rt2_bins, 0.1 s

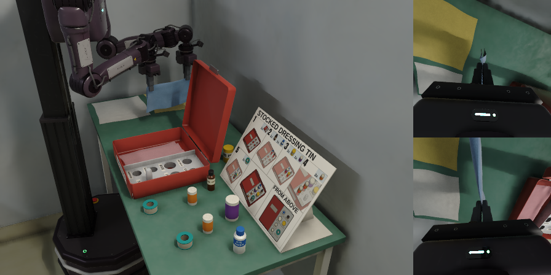R 289 73 190, -1 0 -100, 51 -86 0, 3. L 461 175 193, 0 0 -100, 50 -87 0, 2. Base. Camera 335 -1537 868, 11 85 -51, 99 -13 0

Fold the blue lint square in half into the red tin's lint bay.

0 129 129 128 128 128 128 242 129 129 128 128 128 128 255 126 126 127
